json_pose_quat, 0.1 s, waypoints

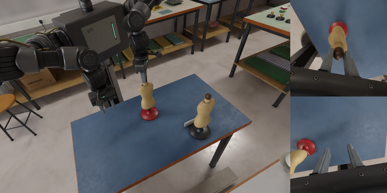R 430 -241 252, 0 0 -100, -35 -94 0, 41. L 448 -1 299, 0 0 -100, 59 -81 0, 25. Base. Camera 947 -413 809, -55 44 -71, 70 70 -11
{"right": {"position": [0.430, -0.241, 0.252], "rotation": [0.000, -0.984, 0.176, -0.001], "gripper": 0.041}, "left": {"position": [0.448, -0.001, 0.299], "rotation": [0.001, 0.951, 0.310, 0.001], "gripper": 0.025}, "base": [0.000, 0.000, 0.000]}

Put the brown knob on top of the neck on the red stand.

{"right": {"position": [0.430, -0.240, 0.252], "rotation": [0.003, -0.983, 0.181, 0.002]}, "left": {"position": [0.447, -0.001, 0.297], "rotation": [0.001, 0.994, -0.112, 0.000], "gripper": 0.016}, "base": [-0.001, 0.000, 0.000]}
